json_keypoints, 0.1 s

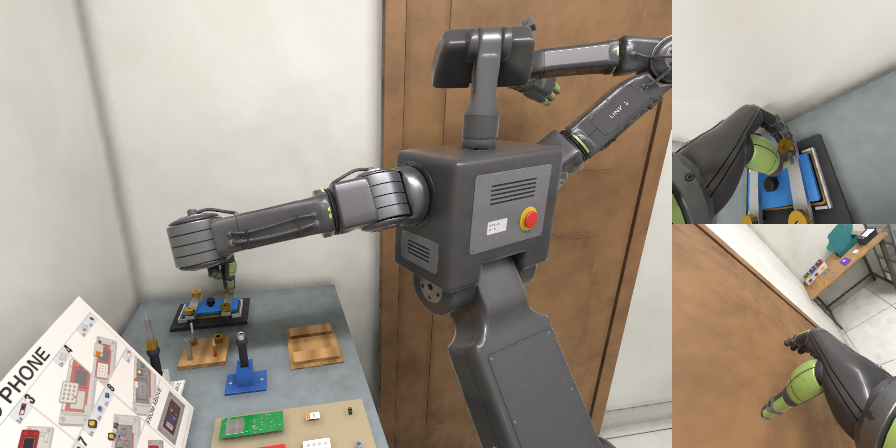R 216 -383 585, 82 -55 -14, -57 -80 -20, 96, tips 15 -12 123, 21 106 124, 4 106 125, -13 107 122, -28 104 102. L 507 402 60, -1 1 -100, -99 16 1, 17, tips 17 -33 124, 24 -63 125, 5 -66 125, -10 -40 62, -21 -39 56. Base. Camera -529 609 578, 84 -45 -32, -48 -88 -2
{"right": {"points": [117.3, -316.7, 602.8, 249.0, -336.9, 597.3, 182.7, -429.1, 573.7], "thumb": [14.9, -12.0, 123.1], "index": [21.1, 105.7, 124.2], "middle": [3.9, 106.3, 125.3], "ring": [-12.5, 106.7, 121.6], "little": [-28.1, 104.4, 102.2]}, "left": {"points": [508.0, 401.1, 179.7, 488.5, 405.4, 59.9, 524.9, 399.5, 59.5], "thumb": [16.7, -32.7, 123.6], "index": [24.1, -62.9, 125.1], "middle": [5.5, -66.2, 124.6], "ring": [-9.9, -40.2, 61.9], "little": [-20.7, -39.1, 56.4]}, "base": [0.0, 0.0, 0.000]}

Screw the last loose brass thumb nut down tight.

{"right": {"points": [117.4, -316.5, 603.1, 249.1, -336.7, 597.3, 182.8, -428.9, 573.8]}, "left": {"points": [507.6, 401.8, 179.8, 497.9, 407.7, 59.9, 517.8, 398.6, 59.8], "thumb": [15.7, -47.7, 118.6], "index": [22.9, -55.2, 123.2], "middle": [5.6, -59.3, 122.1], "ring": [-9.9, -40.2, 58.9], "little": [-20.7, -39.1, 54.3]}}
